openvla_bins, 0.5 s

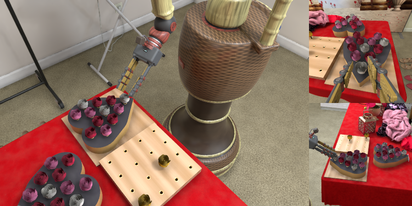R -100 -55 881, -50 86 1, -79 -46 41, 40. Camera 747, 0 -65 -76

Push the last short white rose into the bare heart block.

151 71 107 127 128 128 154
